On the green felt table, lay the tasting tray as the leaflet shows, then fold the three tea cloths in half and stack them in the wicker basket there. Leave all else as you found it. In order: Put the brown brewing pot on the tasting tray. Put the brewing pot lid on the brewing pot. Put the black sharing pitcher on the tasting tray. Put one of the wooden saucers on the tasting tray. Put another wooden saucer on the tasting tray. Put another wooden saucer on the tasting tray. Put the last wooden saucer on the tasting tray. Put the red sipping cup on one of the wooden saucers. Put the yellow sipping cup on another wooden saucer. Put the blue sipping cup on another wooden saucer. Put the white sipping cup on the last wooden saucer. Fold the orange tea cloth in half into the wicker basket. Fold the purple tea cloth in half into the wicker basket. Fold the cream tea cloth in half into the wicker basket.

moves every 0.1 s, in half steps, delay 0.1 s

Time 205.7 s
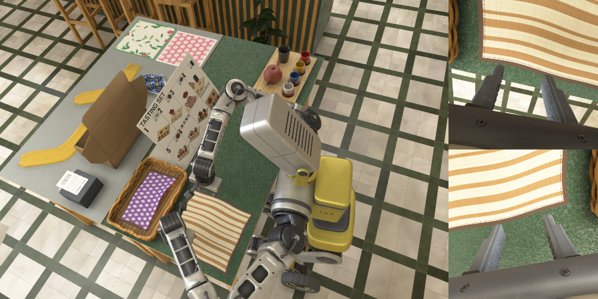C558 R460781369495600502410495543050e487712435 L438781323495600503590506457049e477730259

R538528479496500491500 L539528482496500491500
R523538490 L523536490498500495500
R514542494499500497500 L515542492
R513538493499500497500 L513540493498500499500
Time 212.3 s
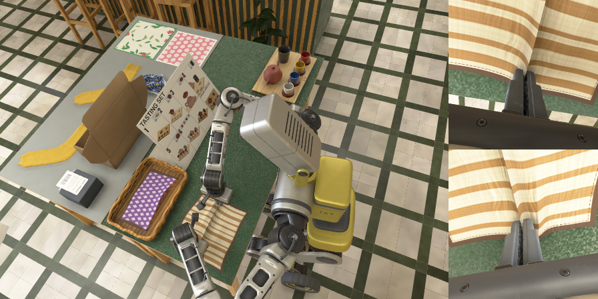C558 R468795365500600500410500544002e484719433 L446795319501600501590500457002e479736255

R499464502 L498464499
R501460503e511476501 L498460499
R501460503 L496460498
R499460502 L496460498
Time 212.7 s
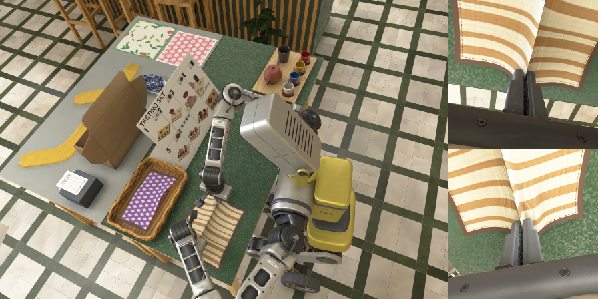C558 R468787365500600500410500543002e486714433 L445787319501600500590499456002e480733256

R498462504 L498460499
R501460503 L499460497
R501460503 L496460498
R501460503 L496460498
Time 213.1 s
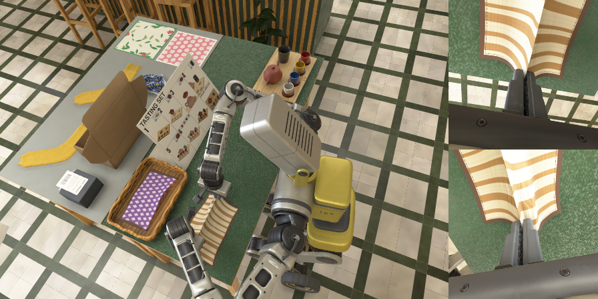C558 R467778365500600500410500544002e488712434 L445779319501600501590499456002e480731256

R499462502 L498460499
R499460502e512480499 L498460499
R499462502e513480498 L496460498
R495464504 L493464501499500502500
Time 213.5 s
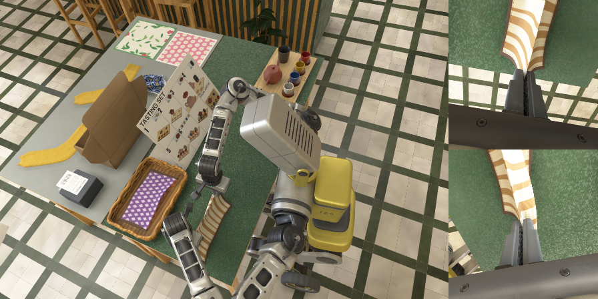C558 R467770365500600500410500544002e490708434 L445771319501600500590499456002e479728257

R492468507502500501500 L489468503501500503500e498480508
R488470510 L486470504501500503500
R488472510503500504500 L486470504
R489472508 L486472504500500504500
